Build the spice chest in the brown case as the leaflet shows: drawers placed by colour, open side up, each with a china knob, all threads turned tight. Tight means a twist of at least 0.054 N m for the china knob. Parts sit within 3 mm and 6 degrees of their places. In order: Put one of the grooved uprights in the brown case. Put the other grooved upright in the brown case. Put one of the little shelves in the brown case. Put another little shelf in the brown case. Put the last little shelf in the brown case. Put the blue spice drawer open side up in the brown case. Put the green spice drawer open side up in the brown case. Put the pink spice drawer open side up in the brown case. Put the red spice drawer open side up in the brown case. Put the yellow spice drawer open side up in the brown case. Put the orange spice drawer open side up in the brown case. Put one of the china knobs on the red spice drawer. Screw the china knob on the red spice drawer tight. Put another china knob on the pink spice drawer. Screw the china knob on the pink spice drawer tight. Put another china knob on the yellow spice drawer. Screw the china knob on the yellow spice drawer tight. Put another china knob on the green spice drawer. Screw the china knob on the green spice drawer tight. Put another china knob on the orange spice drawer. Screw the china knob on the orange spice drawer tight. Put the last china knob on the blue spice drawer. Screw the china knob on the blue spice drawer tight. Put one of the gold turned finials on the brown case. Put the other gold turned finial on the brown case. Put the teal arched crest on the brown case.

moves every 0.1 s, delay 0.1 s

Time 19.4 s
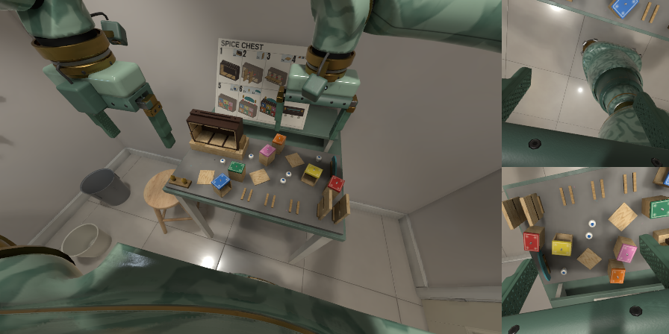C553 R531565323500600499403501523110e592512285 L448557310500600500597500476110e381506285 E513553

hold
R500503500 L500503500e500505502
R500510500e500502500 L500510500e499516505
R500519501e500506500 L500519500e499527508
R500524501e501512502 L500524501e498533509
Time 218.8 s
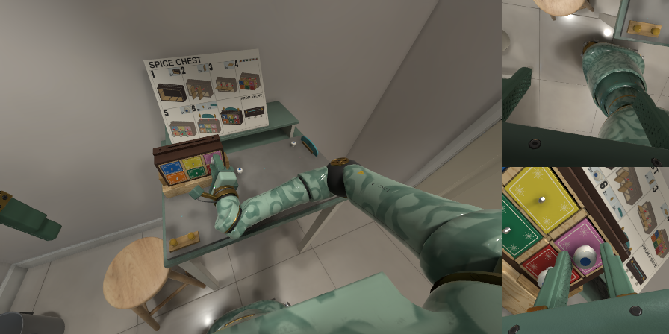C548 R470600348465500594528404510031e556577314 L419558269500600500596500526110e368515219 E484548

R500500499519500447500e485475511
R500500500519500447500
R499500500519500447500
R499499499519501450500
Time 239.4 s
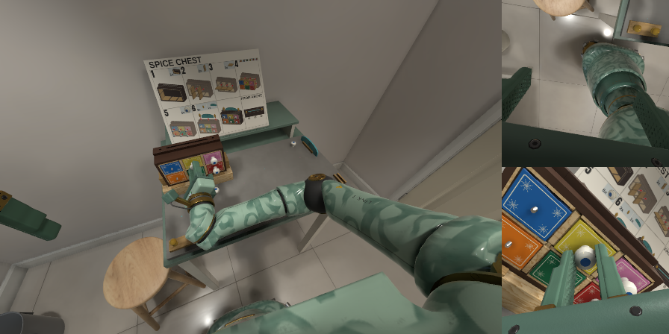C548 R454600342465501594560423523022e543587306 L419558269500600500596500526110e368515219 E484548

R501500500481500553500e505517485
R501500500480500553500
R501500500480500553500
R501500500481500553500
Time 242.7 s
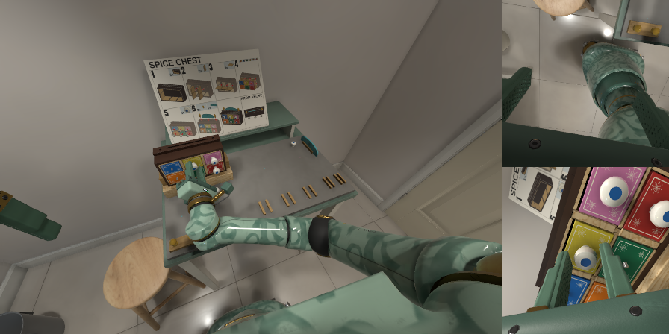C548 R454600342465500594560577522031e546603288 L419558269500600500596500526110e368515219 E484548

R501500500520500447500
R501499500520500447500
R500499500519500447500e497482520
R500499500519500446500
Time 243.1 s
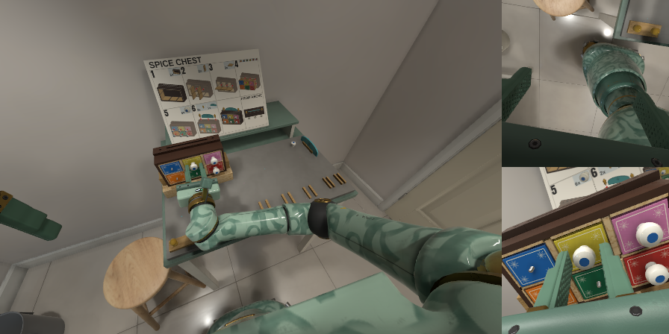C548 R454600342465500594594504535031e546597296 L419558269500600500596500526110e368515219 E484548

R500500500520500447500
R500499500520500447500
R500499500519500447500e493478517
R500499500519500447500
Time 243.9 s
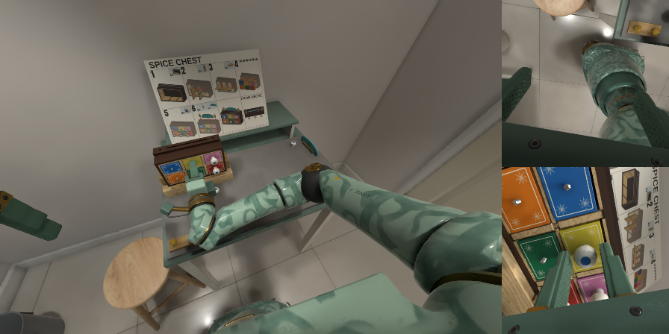C548 R454600342465500594492400498031e541580310 L419558269500600500596500526110e368515219 E484548

R500499500519500451500
R500499500511501469500
R500499500503501488496
R500500499
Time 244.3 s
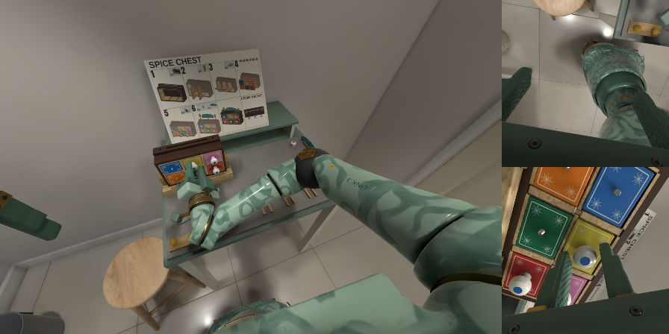C548 R455600342465500594440423478030e536571314 L419558269500600500596500526110e368515219 E484548

R500500499500500501496
hold
R500500499500500500496
hold
R500500500498500504496
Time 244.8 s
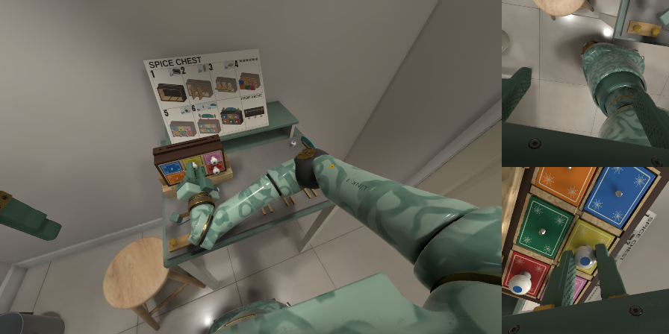C548 R454600342465500594440423478023e536571314 L419558269500600500596500526110e368515219 E484548

R500500500491500522500
R500500500484500542500
R501500500481500551500e511521492
R501499500481500553500
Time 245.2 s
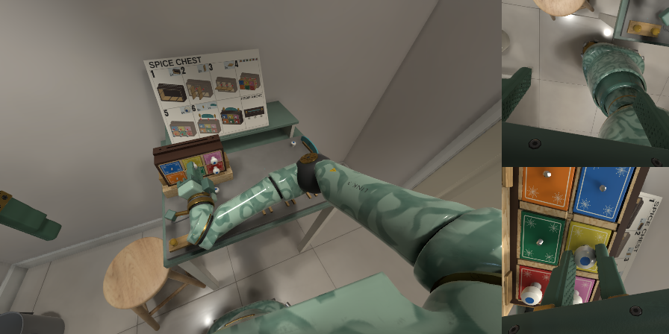C548 R454600342465501594467406488022e538575312 L419558269500600500596500526110e368515219 E484548

R501499500481500554500
R501500500480500554500
R501500500481500553500
R500499500481500553500e507519485
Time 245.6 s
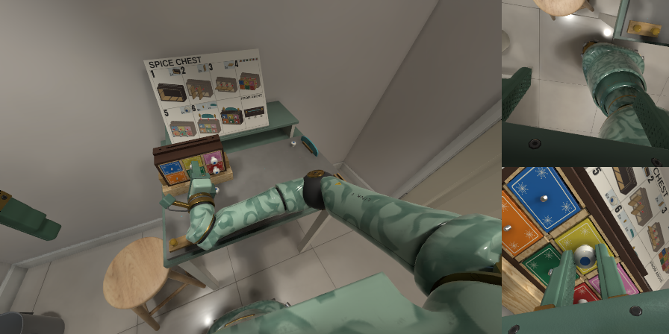C548 R454600342465501594534407513022e543585307 L419558268500600500596500526110e368515219 E484548

R500499500481500553500
R501499500480500553500
R501500500480500554500
R500500500481500553500e502517483
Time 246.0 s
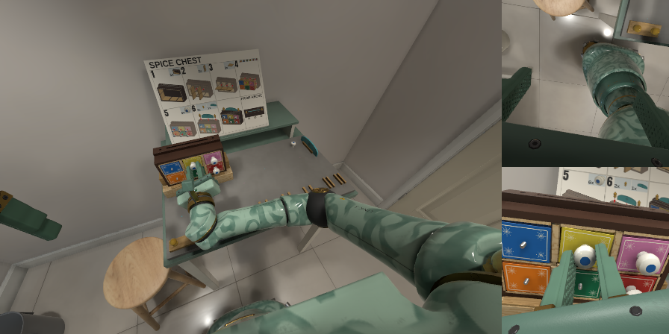C548 R454600342465501594591476534022e545594300 L419558269500600500596500526110e368515219 E484548

R500500500481501553500
R500499500481501553500
R501499500480500553500e500514480
R501499500480500554500
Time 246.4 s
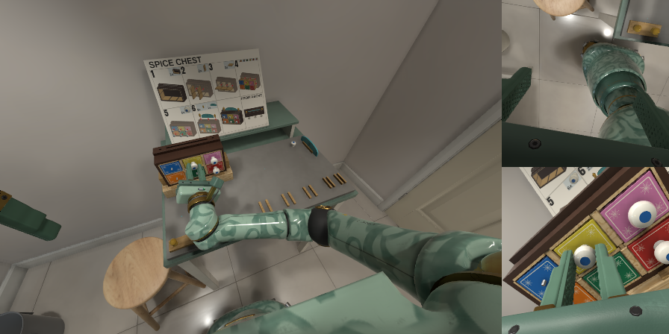C548 R454599342465500594578556529022e546601291 L419558268500600500596500526110e368515219 E484548

R500500500480500554500
R500500500480501553500e497511479
R500500500481501553500
R500500500480500554500
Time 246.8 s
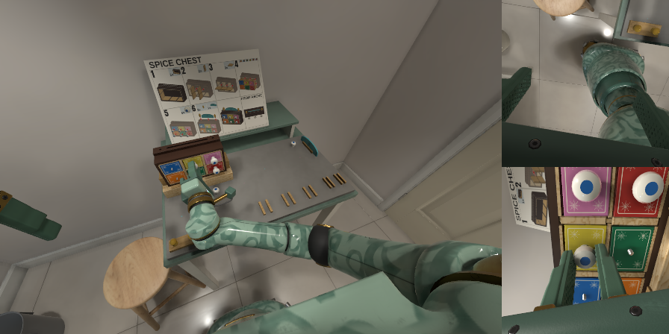C548 R454599342465501594513599504022e545606283 L419558269500600500596500526110e368515219 E484548

R500499499480500553500e495509479
R500499499480500553500
R500500499480501554500
R500500499482500550500e493505479
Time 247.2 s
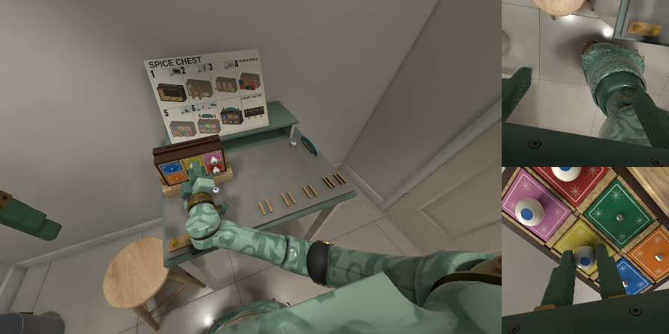C548 R454599342465501594447582480022e543610273 L419558269500600500596500526110e368515219 E484548

R500500500489500531500
R500500500495500512510
R500500500499500502509
hold
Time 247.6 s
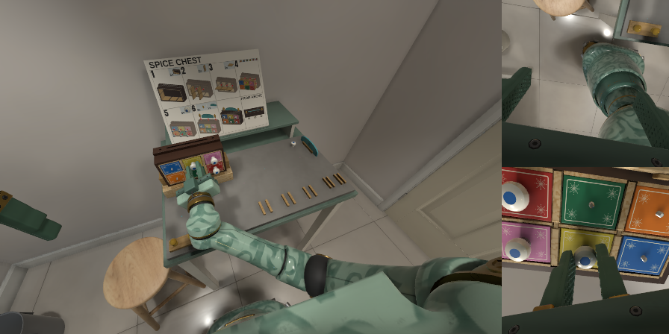C548 R454599342465500594412534467033e541612267 L419558269500600500596500526110e368515219 E484548

hold
hold
hold
R501499499508500478500
R501499499516500456500e507495520
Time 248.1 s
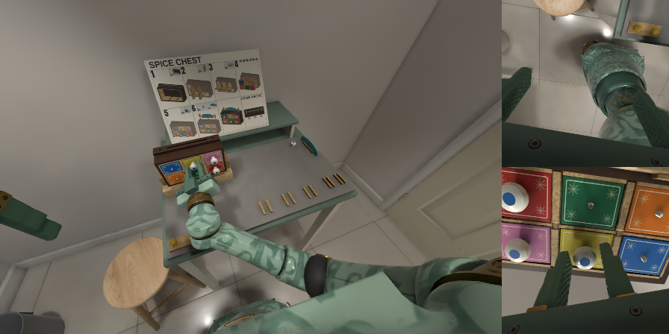C548 R454599342465500594413537467031e541612267 L419558269500600500596500526110e368515219 E484548

R500499500520500446500
R500500501520500446500
R500500500520499447500
R501500500519500447500e506490524
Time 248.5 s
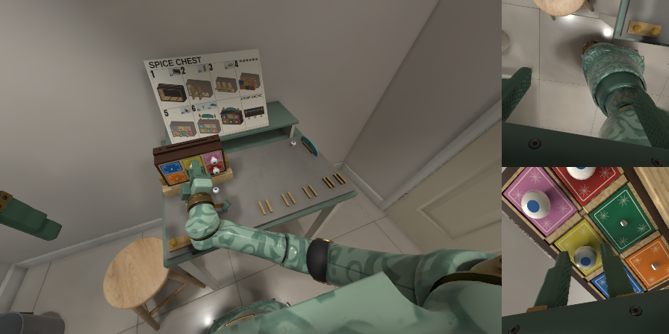C548 R454599342465500594458590484031e543609276 L419558269500600500596500526110e368515219 E484548

R501499500520500446500
R500499500520500447500
R500499500520500447500
R500500500520500447500e502486523
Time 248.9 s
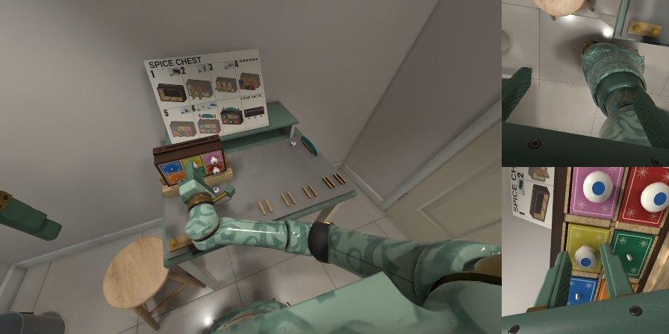C548 R454599342465500594543589516031e545605285 L419558269500600500596500526110e368515219 E484548

R500500500520500446500
R501499501519500446500
R500499500519500446500e499483521
R500499499519500447500
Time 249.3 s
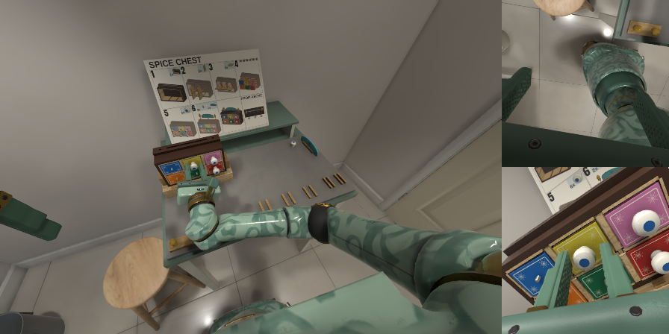C548 R454599342465500594591524534031e546599294 L419558269500600500596500526110e368515219 E484548

R500500500520500447500
R500500500520500447500e496480518
R500499500519500448500
R500499500519500447500
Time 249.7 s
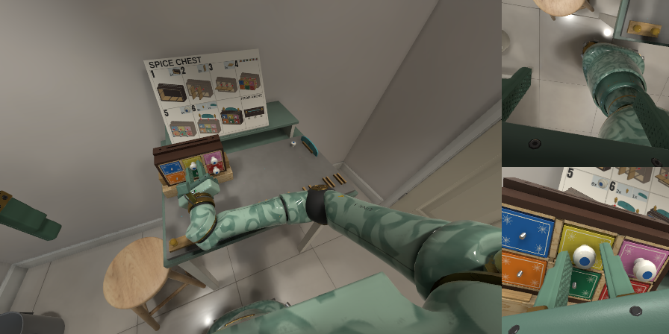C548 R454600342465500594577443529031e544591302 L419558269500600500596500526110e368515219 E484548

R500500499519500447500
R500499499519500447500e491476515
R500499499519500447500
R500499500520500447500
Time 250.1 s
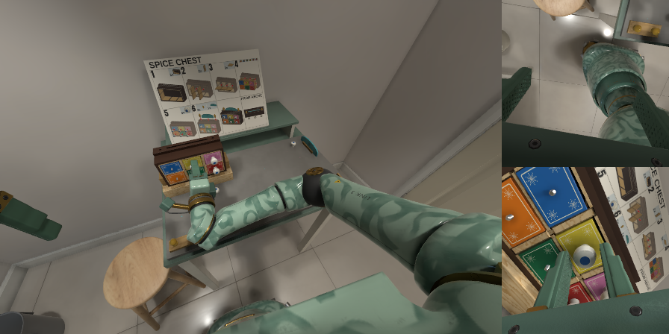C548 R454600342465500594513401505031e542582309 L419559269500600500596500526110e368515219 E484548

R500500500520500446500
R500500500518501451500
R500499500511501469500
R500499500504500488496
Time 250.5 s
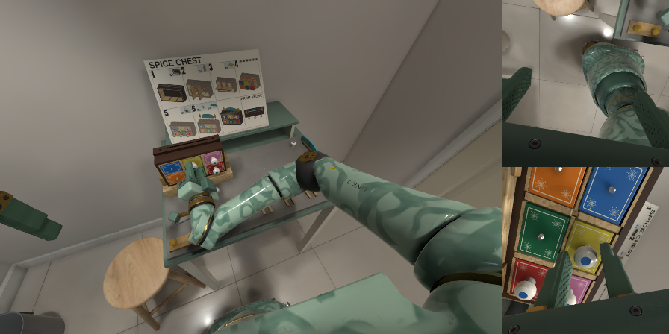C548 R454600342465500594443420479031e537573313 L419559269500600500596500526110e368515219 E484548

hold
R500500499499500501496
hold
R500500499500500500496
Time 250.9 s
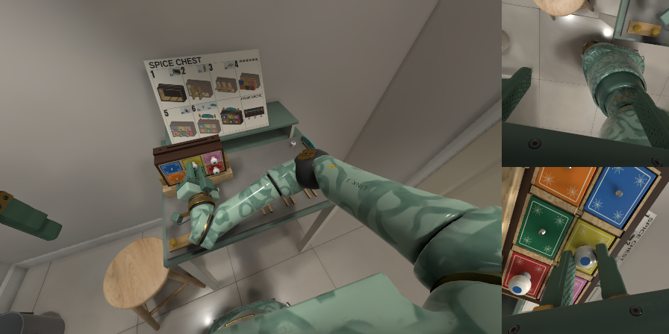C548 R454600342465500594440423478024e536571314 L419559269500600500596500526110e368515219 E484548

R500499500500500500500
R500499500499500504500
R500499500492500522500
R500500500484500542496e509517495
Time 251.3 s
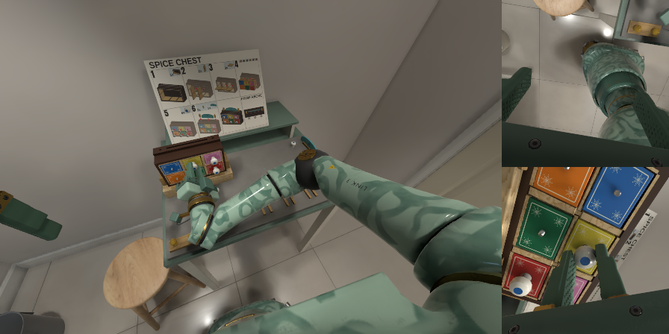C548 R454600342465500594444420479022e536572313 L419559269500600500596500526110e368515219 E484548

R501500500481500552500
R501500500480500554500
R501499500480500554500
R501499500481500553500
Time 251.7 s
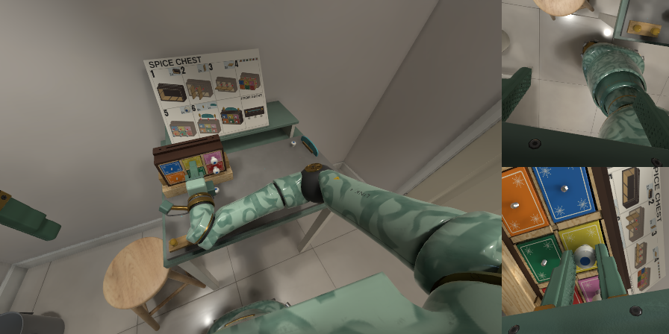C548 R454600342465501594516401507022e541580310 L419558268500600500596500526110e368515219 E484548

R501500500481500553500e507520486
R500500500481500553500
R500500500481500552500
R500500500480500554500
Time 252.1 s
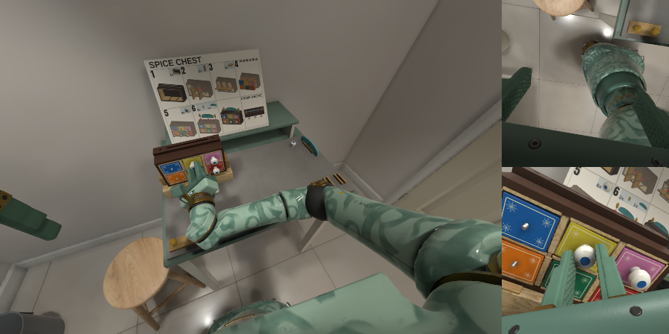C548 R454600342465501594579447530022e544589304 L419558269500600500596500526110e368515219 E484548

R501500500480500553500e503518483
R501499500481501553500
R500499500481501553500
R500499500480501554500e500515480
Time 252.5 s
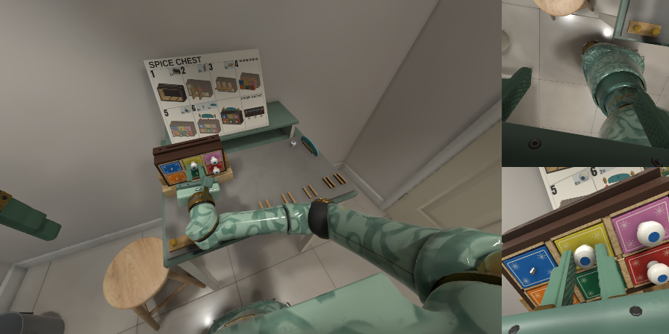C548 R454599342465500594590527534022e546597296 L419558268500600500596500526110e368515219 E484548

R500500500480501553500
R500500500480500553500
R500500500480500553500
R500499500480501553500e497511479
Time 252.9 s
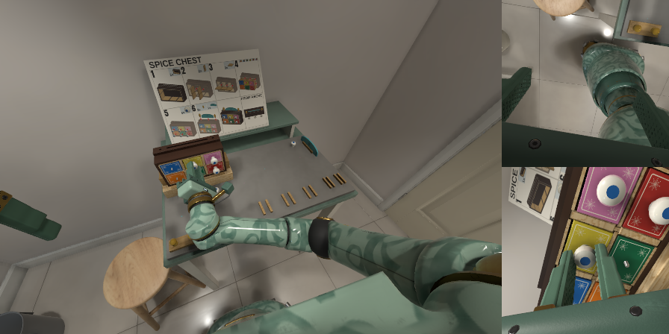C548 R454599342465500594549585518022e546604287 L419558269500600500596500526110e368515219 E484548

R500499500480501554500
R500500500480500553500
R500500500481500553500e495508479
R500500500480500553500
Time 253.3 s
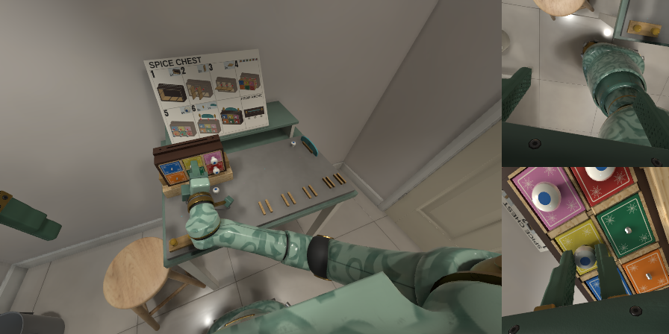C548 R454599342465500594464592486022e544609278 L419558269500600500596500526110e368515219 E484548

R500500500480500553500
R500500500481500550500
R500500500488500531500e495503489
R500500500495500511510
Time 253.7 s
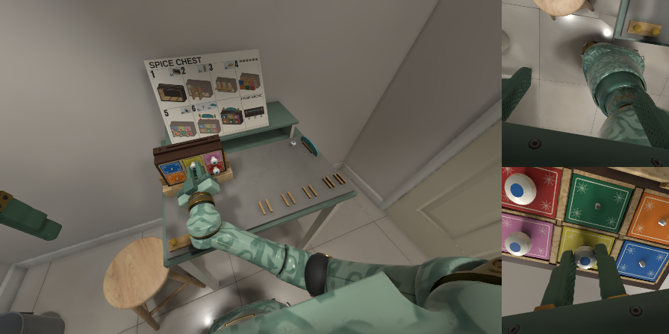C548 R454599342465500594414538467022e541612268 L419558269500600500596500526110e368515219 E484548

R500500500499500502509
hold
hold
hold
hold
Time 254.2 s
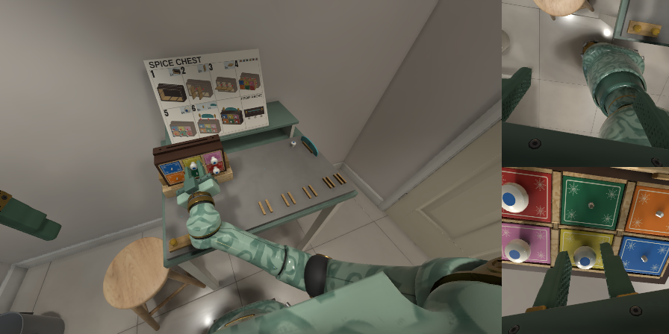C548 R454599342465500594412534467031e541612267 L419558269500600500596500526110e368515219 E484548

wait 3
R500499500508500478500
R500499500517500456500
R501499500520500447500e508493524
R501500500520500447500
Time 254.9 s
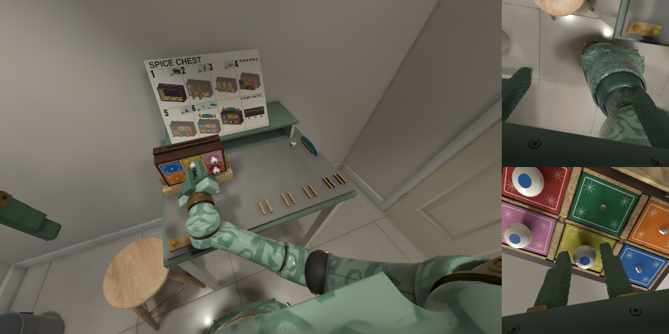C548 R454599342465500594427563473031e542611270 L419558269500600500596500526110e368515219 E484548

R500500500520500447500
R500500500519500447500e505491523
R500499500519500446500
R501499500520500446500
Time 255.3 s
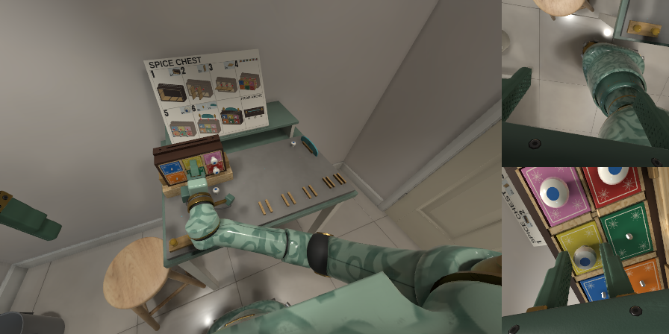C548 R454599342465500594496600498031e544607280 L419558269500600500596500526110e368515219 E484548

R500499500520499448500e503487522
R500499500520499447500
R500499500520500447500e500485522
R501500500519500447500
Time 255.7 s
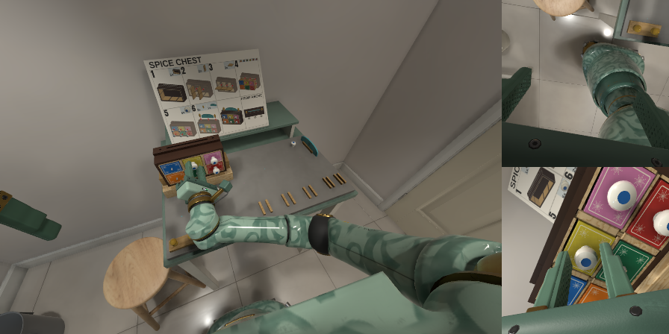C548 R454599342465500594567570525031e546602290 L419558269500600500596500526110e368515219 E484548

R501500500519500447500
R500499499520500446500e497482520
R500499500520500447500
R500500500520500447500
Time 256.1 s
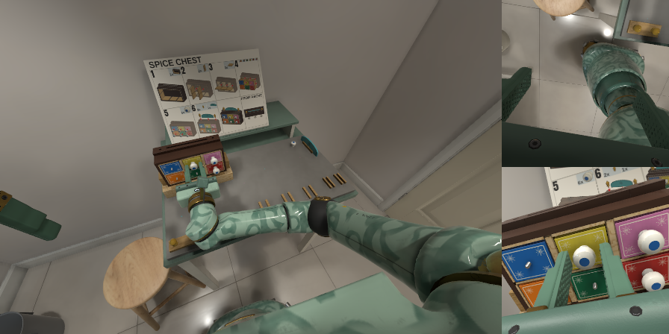C548 R454599342465500594593493535031e546595298 L419558269500600500596500526110e368515219 E484548

R500500500519500447500e494479517
R500499500519500447500
R500499500520500447500
R500500499520500447500
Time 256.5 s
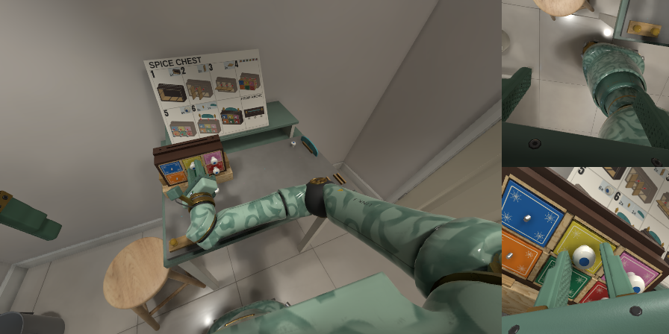C548 R454600342465500594557421522031e543587306 L419558269500600500596500526110e368515219 E484548

R500499499519500447500e489477514
R499499499519500447500
R499500500520501447500
R500500500518501450500
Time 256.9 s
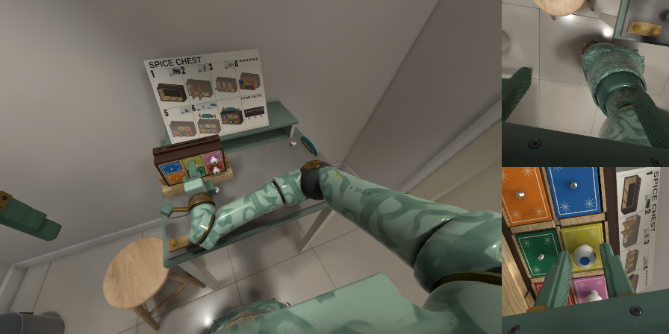C548 R454600342464500593483402494031e539577311 L419558268500600500596500526110e368515219 E484548

R500499500511500469500
R501499500504500489496
hold
R500499499499500500496
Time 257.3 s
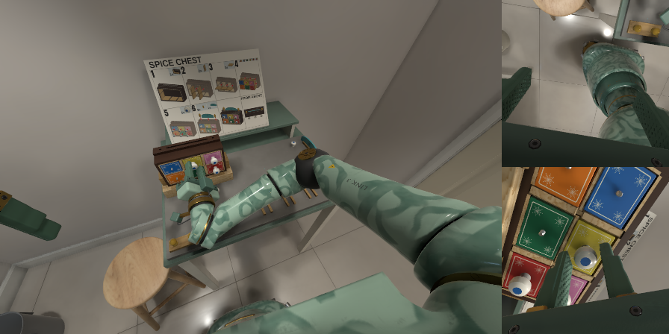C548 R454600342465500594440423477027e536571314 L419558269500600500596500526110e368515219 E484548

hold
R500499500500500500496
hold
R500500500499500504496
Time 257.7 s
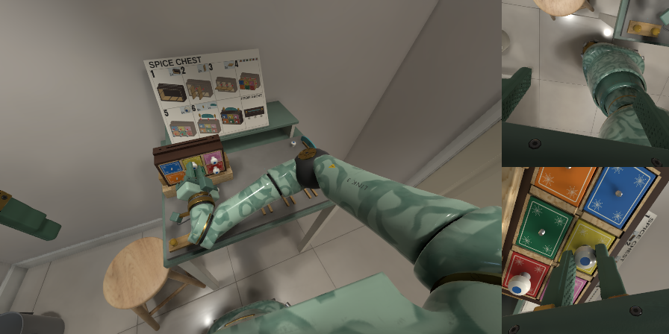C548 R454600342465501594440423478022e536571314 L419558269500600500596500526110e368515219 E484548

R500500500492500523500
R500500500484500543500
R501500500480500553500e512522491
R501499500480500556500
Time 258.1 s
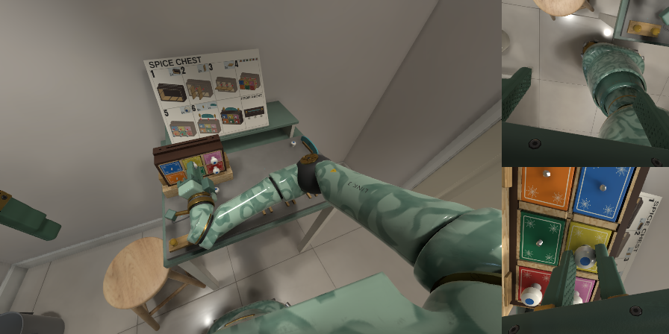C548 R454600342465501594467406488022e538576312 L419558269500600500596500526110e368515219 E484548

R501499500480500555500
R501500500480500555500
R500500500480500555500e508521485
R500500500480500555500
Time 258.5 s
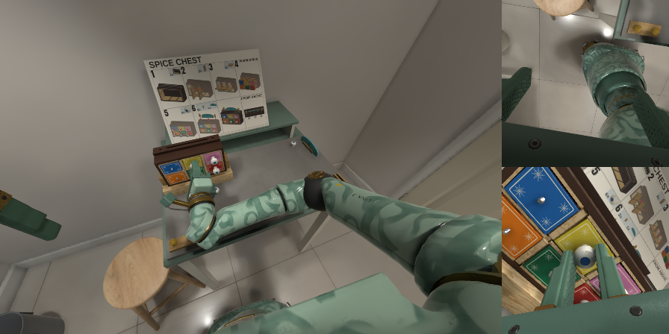C548 R454600342465501594547414518022e543586306 L419558269500600500596500526110e368515219 E484548

R500500500480500555500
R501500500480500555500e504519483
R501499500480500554500
R500499500479500555500
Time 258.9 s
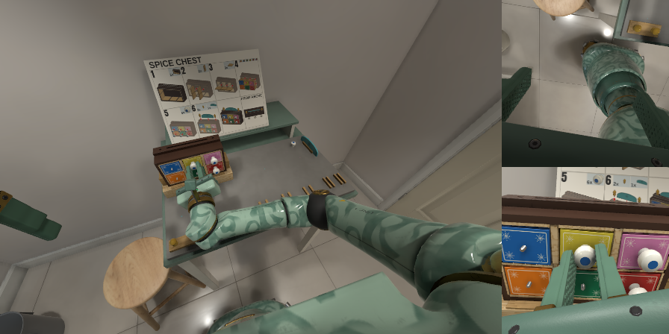C548 R454600342465500594592482535022e545594299 L419558269500600500596500526110e368515219 E484548

R500499500479501556500
R500500500480501556500e499515479
R500500500480501555500
R500500500479500555500
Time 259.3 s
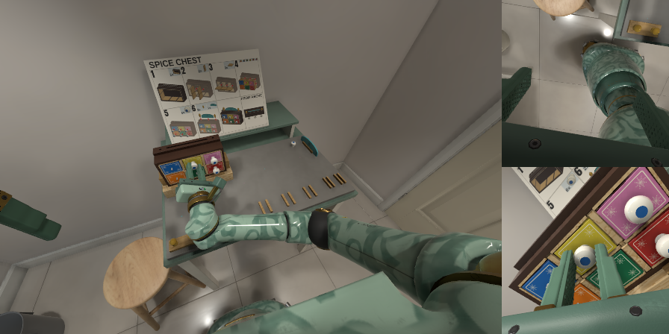C548 R454599342465500594572564527022e546602291 L419558269500600500596500526110e368515219 E484548

R500500500479500555500
R500500500479500555500e496511479
R501500500479501555500
R500500500479500554500
